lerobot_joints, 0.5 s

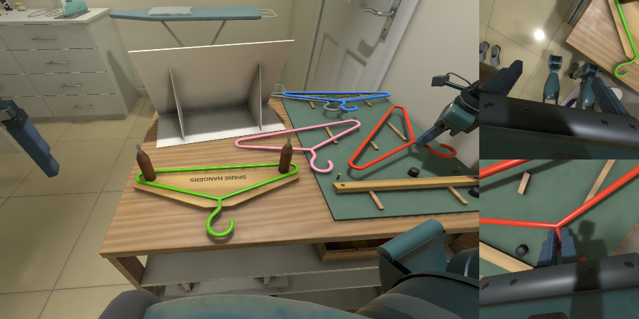R joints 106 99 -104 69 -81 80 -51, 332 -682 61, 26 9 -96, 35 -93 1, 8. L joints 122 44 -95 111 118 -98 68, 380 165 238, 0 0 -100, 0 -100 0, 110. Torso joints 258. Base. Head -24 43. Camera 105 -34 431, 67 -30 -68, -41 -91 0
{"right_j1.pos": 105.6, "right_j2.pos": 98.5, "right_j3.pos": -104.3, "right_j4.pos": 69.4, "right_j5.pos": -80.8, "right_j6.pos": 79.8, "right_j7.pos": -50.7, "right_grip.pos": 8, "left_j1.pos": 122.1, "left_j2.pos": 44.4, "left_j3.pos": -95.3, "left_j4.pos": 111.0, "left_j5.pos": 117.6, "left_j6.pos": -97.8, "left_j7.pos": 67.6, "left_grip.pos": 100, "t1.pos": 257.7, "forward.pos": 0.0, "left.pos": 0.0, "turn_left.pos": 0.0, "pan.pos": -24.0, "tilt.pos": 43.1}

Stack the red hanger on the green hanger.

{"right_j1.pos": 109.5, "right_j2.pos": 103.8, "right_j3.pos": -90.4, "right_j4.pos": 88.0, "right_j5.pos": -84.9, "right_j6.pos": 90.2, "right_j7.pos": -29.1, "right_grip.pos": 0, "left_j1.pos": 122.2, "left_j2.pos": 44.3, "left_j3.pos": -95.2, "left_j4.pos": 110.8, "left_j5.pos": 117.7, "left_j6.pos": -98.0, "left_j7.pos": 67.5, "left_grip.pos": 100, "t1.pos": 256.0, "forward.pos": 0.1, "left.pos": 0.1, "turn_left.pos": 0.0, "pan.pos": -23.9, "tilt.pos": 43.1}
